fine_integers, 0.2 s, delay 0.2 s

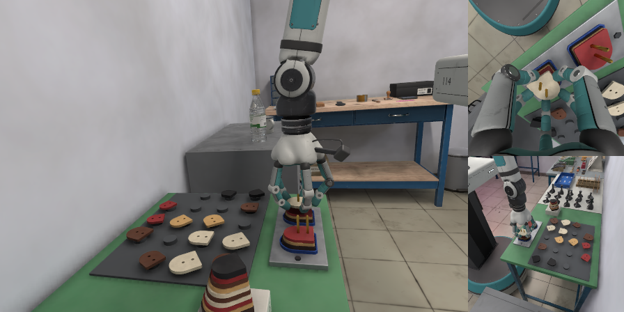R 419 -61 49, 0 0 -100, 100 -1 0, 46, tips 0 -32 146, 30 -10 146, 18 25 146, -18 25 146, -29 -10 146. Base. Camera 417 496 303, 23 -94 -26, -97 -21 -9
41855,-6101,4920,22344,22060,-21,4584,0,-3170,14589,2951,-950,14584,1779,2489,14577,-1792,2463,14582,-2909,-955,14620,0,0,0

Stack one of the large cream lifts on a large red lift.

41876,-6134,3840,22336,22056,-13,4813,0,-3279,14598,3055,-949,14587,1883,2494,14580,-1798,2574,14587,-3020,-955,14627,-5,0,0
